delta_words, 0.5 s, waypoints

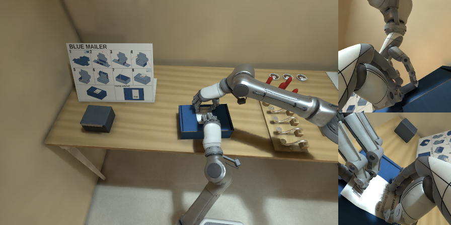R 158 651 494, -2 100 6, -100 -2 5, 38, tips 14 23 134, 25 78 136, 6 78 135, -12 79 132. L 166 639 416, -3 58 82, 3 82 -57, 9, tips 16 -36 134, 25 -61 135, 7 -62 134, -11 -61 131. Base. Camera 743, -1 81 59, 100 1 0

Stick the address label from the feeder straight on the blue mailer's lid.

R down 7 near 1 tipaway 0 close 1t500500500i500500500m500500500 L right 0 open 12t499508500i499494500m500497501r500494500 B500500500
